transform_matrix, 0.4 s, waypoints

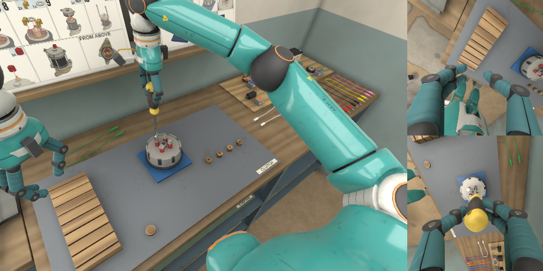R 593 -87 313, 0 -1 -100, 99 -17 0, 24, tips 0 -21 145, 12 21 146, -12 19 147. L 479 209 292, 0 0 -100, 50 -87 0, 30, tips 0 24 145, 12 -23 147, -12 -23 147. Base. Camera 130 133 692, 50 -47 -73, -60 -79 9
right matrix: 0.166 0.986 -0.004 0.593 0.986 -0.166 -0.007 -0.087 -0.008 -0.003 -1.000 0.313; gripper: 0.024; thumb: 0.000 -0.021 0.145; index: 0.012 0.021 0.146; middle: -0.012 0.019 0.147
left matrix: 0.868 0.496 -0.004 0.479 0.496 -0.868 0.000 0.209 -0.003 -0.002 -1.000 0.292; gripper: 0.030; thumb: 0.000 0.024 0.145; index: 0.012 -0.023 0.147; middle: -0.012 -0.023 0.147
base: 0.000 0.000 0.000

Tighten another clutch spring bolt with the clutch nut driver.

right matrix: 0.842 0.539 0.000 0.594 0.539 -0.842 -0.007 -0.086 -0.003 0.006 -1.000 0.313; gripper: 0.008; thumb: 0.000 0.000 0.136; index: 0.012 0.004 0.140; middle: -0.012 0.003 0.140
left index: 0.012 -0.022 0.147
